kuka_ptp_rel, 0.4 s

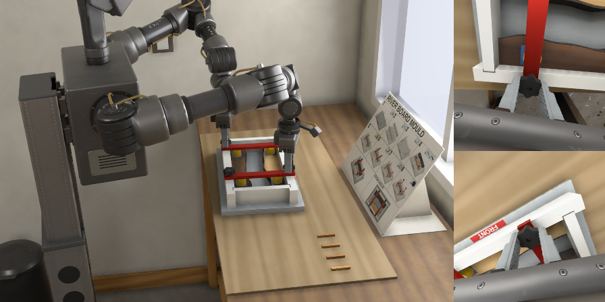R joints 98 -3 -113 69 -71 16 11, 579 -28 989, 0 0 -100, -48 -88 0, 30. L joints 107 27 -123 122 -61 1 -20, 439 207 989, 0 0 -100, -34 -94 0, 30. Torso joints 812. Base. Camera -15 -1609 1904, 22 86 -45, 96 -26 -4

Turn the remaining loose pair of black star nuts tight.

R: PTP_REL {A1 0.00, A2 0.12, A3 0.10, A4 0.13, A5 0.07, A6 -0.06, A7 50.20}
R: GRIP(0.0)
L: PTP_REL {A1 1.38, A2 -1.03, A3 -2.24, A4 0.06, A5 2.07, A6 0.28, A7 -49.79}
L: GRIP(0.0)
